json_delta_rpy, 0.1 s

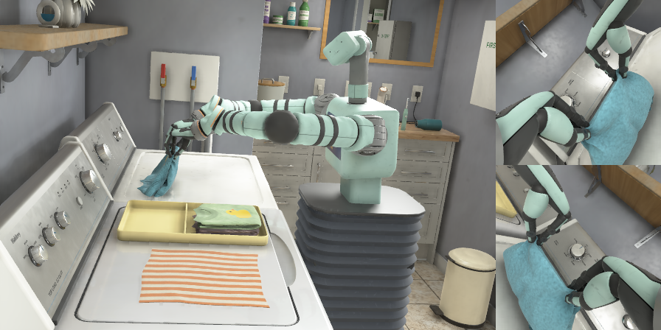R 628 -60 109, 33 12 -94, 88 32 35, 0, tips 13 31 105, 19 43 106, 3 45 105. L 627 52 109, 32 -12 -94, -88 33 -34, 0, tips 12 -30 105, 18 -41 105, 3 -42 105. Base. Camera 573 1702 529, -11 -96 -26, -99 9 8

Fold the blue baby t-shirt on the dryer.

{"right": {"position": {"x": -6.0, "y": -0.1, "z": -4.5}, "grip": 0.00}, "left": {"position": {"x": -5.9, "y": -0.3, "z": -5.0}}}
